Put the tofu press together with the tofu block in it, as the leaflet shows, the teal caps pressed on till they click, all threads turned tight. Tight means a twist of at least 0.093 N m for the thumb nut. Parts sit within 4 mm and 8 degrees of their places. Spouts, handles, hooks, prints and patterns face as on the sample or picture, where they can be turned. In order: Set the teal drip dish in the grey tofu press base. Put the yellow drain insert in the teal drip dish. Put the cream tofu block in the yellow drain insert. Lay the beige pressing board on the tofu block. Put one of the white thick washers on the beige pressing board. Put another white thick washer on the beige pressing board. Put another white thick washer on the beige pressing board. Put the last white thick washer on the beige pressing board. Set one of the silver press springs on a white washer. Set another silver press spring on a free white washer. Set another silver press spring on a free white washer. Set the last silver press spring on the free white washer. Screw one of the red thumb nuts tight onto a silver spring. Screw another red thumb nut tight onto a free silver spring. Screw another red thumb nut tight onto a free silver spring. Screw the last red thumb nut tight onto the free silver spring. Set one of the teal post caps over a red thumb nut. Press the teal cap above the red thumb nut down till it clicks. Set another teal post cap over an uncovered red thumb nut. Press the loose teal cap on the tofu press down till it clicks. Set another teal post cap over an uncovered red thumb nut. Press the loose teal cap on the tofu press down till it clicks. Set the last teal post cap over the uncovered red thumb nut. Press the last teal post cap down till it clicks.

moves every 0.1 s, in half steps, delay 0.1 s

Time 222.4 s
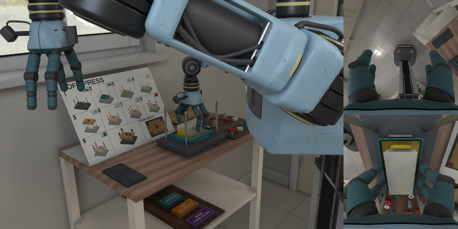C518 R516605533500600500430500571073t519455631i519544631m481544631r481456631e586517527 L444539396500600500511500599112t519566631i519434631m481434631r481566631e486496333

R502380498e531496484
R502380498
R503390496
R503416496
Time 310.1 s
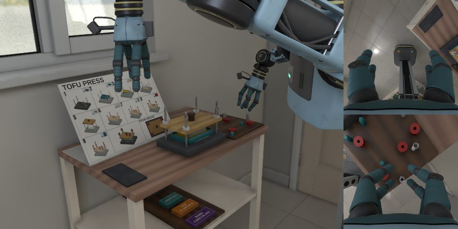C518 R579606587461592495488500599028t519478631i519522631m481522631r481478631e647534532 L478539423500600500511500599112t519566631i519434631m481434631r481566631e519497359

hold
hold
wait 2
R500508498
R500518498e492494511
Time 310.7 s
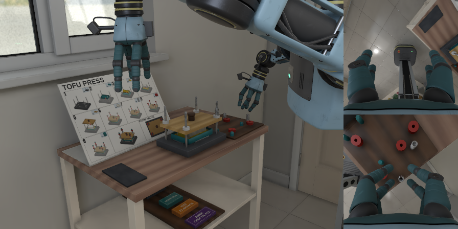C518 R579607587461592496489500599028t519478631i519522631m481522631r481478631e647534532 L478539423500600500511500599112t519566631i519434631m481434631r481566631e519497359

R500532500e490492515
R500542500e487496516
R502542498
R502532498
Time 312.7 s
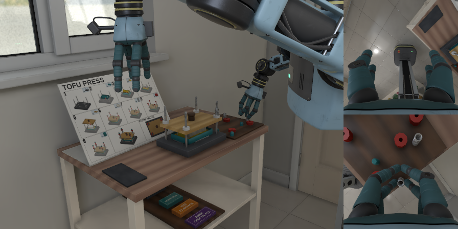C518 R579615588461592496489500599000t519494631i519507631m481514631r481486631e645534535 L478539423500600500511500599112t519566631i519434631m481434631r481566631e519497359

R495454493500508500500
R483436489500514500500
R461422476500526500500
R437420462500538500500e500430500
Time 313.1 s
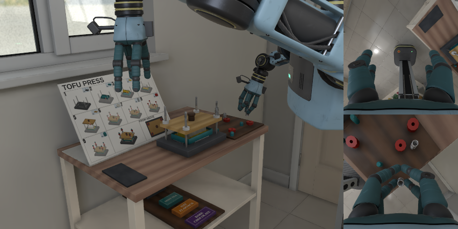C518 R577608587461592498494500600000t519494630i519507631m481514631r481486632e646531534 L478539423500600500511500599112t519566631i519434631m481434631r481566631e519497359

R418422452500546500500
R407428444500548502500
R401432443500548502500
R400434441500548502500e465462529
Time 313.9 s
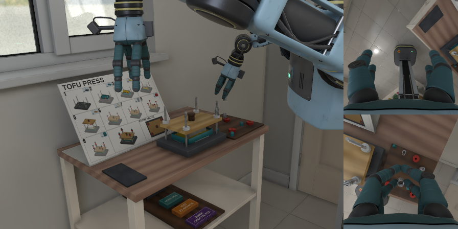C518 R548586571466592517544499590000t519494630i519507631m481514631r481486632e639514540 L478539423500600500511500599112t519566631i519434631m481434631r481566631e519497359

R399436443500550502500
R401440443500550502500
R409450448500546502500
R422464454500538502500
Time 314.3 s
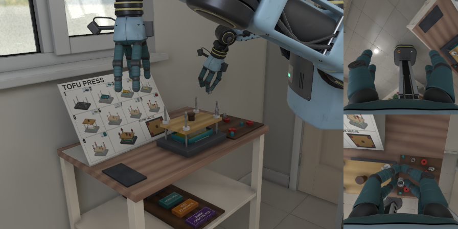C518 R532576563472592526567499574000t519494630i519507631m481514631r481486632e626515550 L478539423500600500511500599112t519566631i519434631m481434631r481566631e519496359

R444482466500528502500
R467498477500518502500
R486506488
R495508493
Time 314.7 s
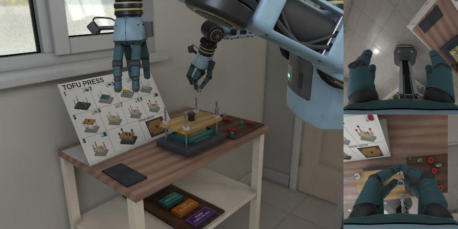C518 R523573558476592530578500563000t519494630i519507631m481514631r481486632e612519557 L478539423500600500511500599112t519566631i519434631m481434631r481566631e519496359

hold
R500502498
hold
R502500498
hold
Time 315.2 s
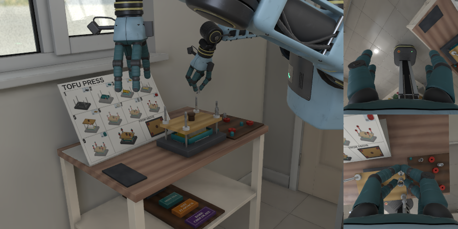C518 R522574558476592530578500562000t519494630i519507631m481514631r481486632e610519557 L478539423500600500511500599112t519566631i519434631m481434631r481566631e519496359

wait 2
R497500504
R492502511
R492508513
R492510511
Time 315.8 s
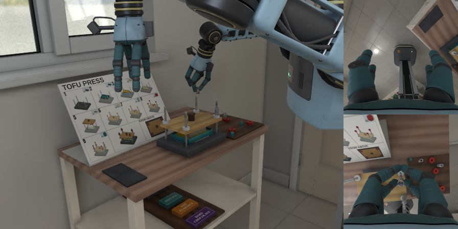C518 R521575559476592530578500563000t519494630i519507631m481514631r481486632e610520557 L478539423500600500511500599112t519566631i519434631m481434631r481566631e519496359

R497512506
R500512500
R502512498
R502512498
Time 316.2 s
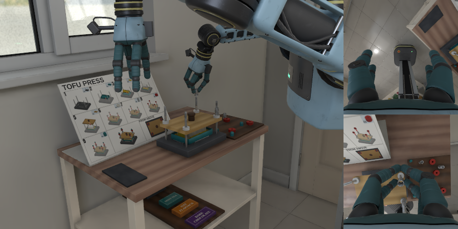C518 R521577560476592530578500563000t519494630i519507631m481514631r481486632e609520557 L478539423500600500511500599112t519566631i519434631m481434631r481566631e519496359

R502520498
R502530498
R502542498
R503552496
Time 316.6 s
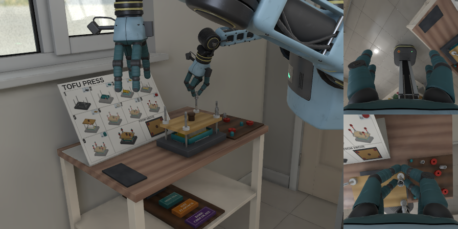C518 R521581560476592530578500562000t519494630i519507631m481514631r481486632e609520558 L478539423500600500511500599112t519566631i519434631m481434631r481566631e519496359

R502552498
R503548496
R503534496
R502522498
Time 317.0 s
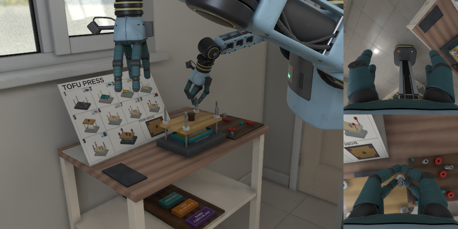C518 R521589560476592530578500562000t519494630i519507631m481514631r481486632e607520558 L478539423500600500511500599112t519566631i519434631m481434631r481566631e519496359

R502512498
Rm500494498
Rt500498500i500501499m500497498r500503498
Rt500491500i500508500m500503499r500497499
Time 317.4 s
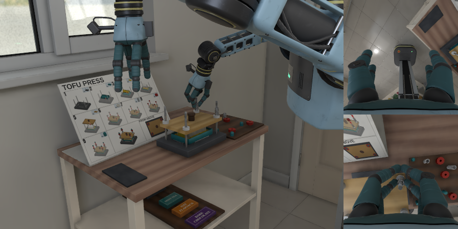C518 R521592560476592530578500562000t519494630i519507631m481514631r481486632e607521558 L478539423500600500511500599112t519566631i519434631m481434631r481566631e519496359

Rt500487501i500513501m500506500r500493500
Rt500488501i500512501m500507500r500493500
Rr500495500
Rr500498500
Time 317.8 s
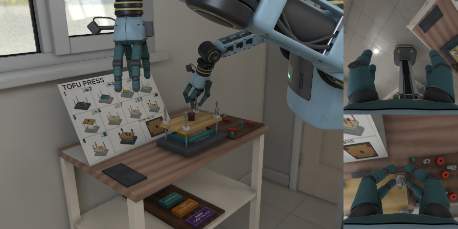C518 R521592560476592530578500562022t519481631i519518631m481519631r481480631e607521558 L478539423500600500511500599112t519566631i519434631m481434631r481566631e519496359

Rm500501500
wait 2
R500488498
R500476498
R502452498e508502497
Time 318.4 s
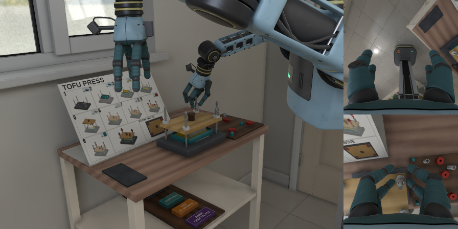C518 R520591560476592530578500562025t519479631i519521631m481521631r481479631e607521558 L478539423500600500511500599112t519566631i519434631m481434631r481566631e519496359

R504432501t500499500i500501500m500501500r500499500e510504497
R512418518500502500500e525496494
R520418541500504500500e527494492
R532454569500506500500e540488488
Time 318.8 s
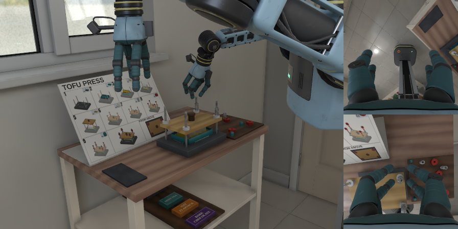C518 R521581562476592530578500562027t519478632i519521631m481522631r481478631e609520558 L478539423500600500511500599112t519566631i519434631m481434631r481566631e519496359

R540496587500506500500
R542546589502508500500
R537580580502508500500
R531602565502508500500
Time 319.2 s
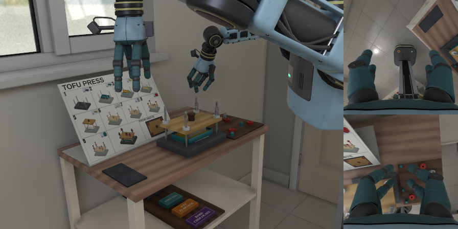C518 R527581575477592531581501559027t519478632i519522631m481522631r481478631e615518555 L478539423500600500511500599112t519566631i519434631m481434631r481566631e519497359

R526612554
R522608542502506500500
R519596533
R515572522502504500500
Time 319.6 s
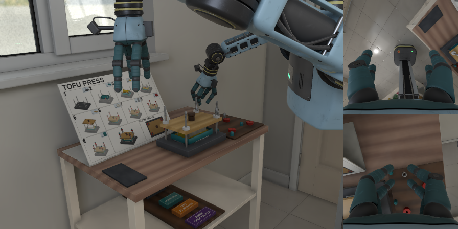C518 R531598584478592532583500556027t519478632i519522631m481522631r481478631e614518556 L478539423500600500511500599112t519566631i519434631m481434631r481566631e519497359

R510548514
R505526505500502500500
hold
hold
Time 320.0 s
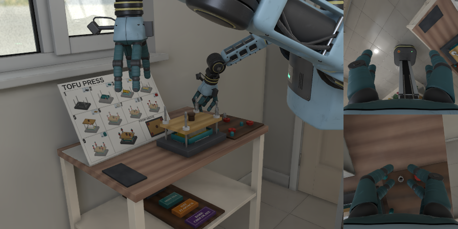C518 R532606587478592533584500555027t519478632i519522631m481522631r481478631e611520557 L478539423500600500511500599112t519566631i519434631m481434631r481566631e519497359

R502500498
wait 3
R502506498
R502516498
R502532498
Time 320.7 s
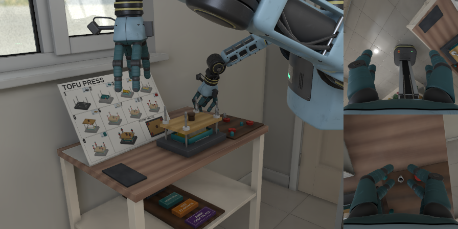C518 R532607587479592533584500555027t519478632i519522631m481522631r481478631e611520557 L478539423500600500511500599112t519566631i519434631m481434631r481566631e519497359

R503542496
R501542496
R502532498
R502518498
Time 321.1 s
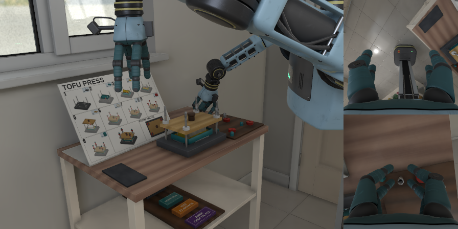C518 R532613587479592532584500555027t519478632i519522631m481522631r481478631e608521558 L478539423500600500511500599112t519566631i519434631m481434631r481566631e519497359

hold
hold
Rt500506500i500494500m500495500r500505500
hold
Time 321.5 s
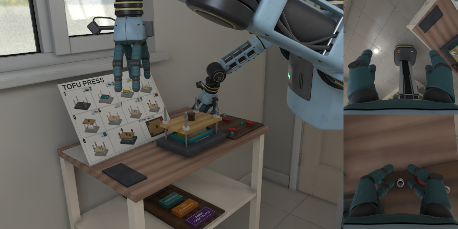C518 R532615587479592533584500555027t519478632i519522631m481522631r481478631e607522558 L478539423500600500511500599112t519566631i519434631m481434631r481566631e519497359

R500500498t500506500i500494500m500495500r500505500
Rt500506500i500494500m500495500r500505500
Rt500506500i500494500m500495500r500505500
Rt500506500i500494500m500495500r500505500
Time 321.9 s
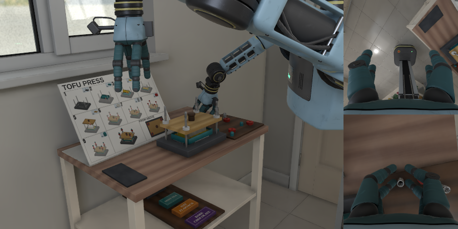C518 R532616587479592533584500555014t519485632i519515631m481517631r481484631e607522558 L478539423500600500511500599112t519566631i519434631m481434631r481566631e519497359

Rt500506500i500494500m500499500r500501500
Rt500506500i500494500m500500499
Rt500505499i500494499m500500499r500500499
Rt500503498i500496498m500493498r500507498
